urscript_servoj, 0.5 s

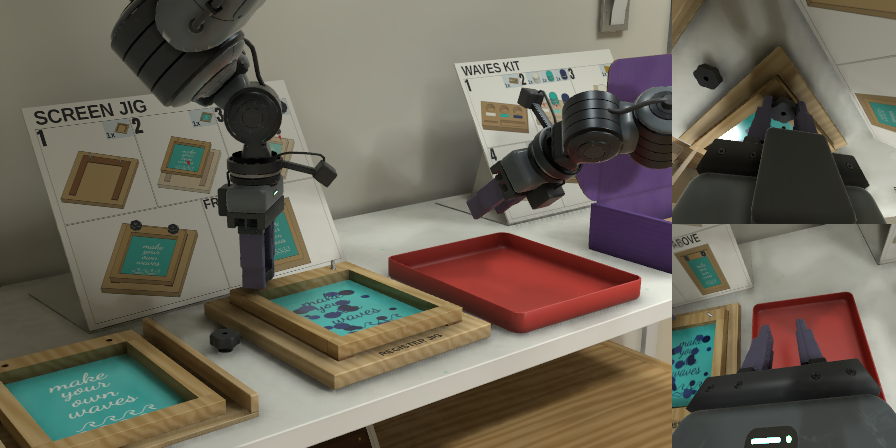R joints 41 46 -102 113 37 -56 -122, 458 -133 123, 78 13 -62, 17 -99 0, 34. L joints 46 22 -54 63 -81 -42 165, 518 184 58, 0 0 -100, 78 -63 0, 33. Torso joints 687. Base. Camera -548 622 450, 85 -44 -27, -46 -89 -1
servoj([0.7204, 0.8004, -1.7807, 1.9723, 0.6486, -0.9751, -2.1268]) # right
rq_move(162) # right
servoj([0.8026, 0.3873, -0.9479, 1.0934, -1.4154, -0.7283, 2.8828]) # left
rq_move(166) # left
set_torso([0.687])
set_base([0.000, 0.000, 0.0000])

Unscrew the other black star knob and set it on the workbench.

servoj([0.8024, 0.3877, -0.9481, 1.0939, -1.4155, -0.7278, 2.8884]) # left
rq_move(125) # left
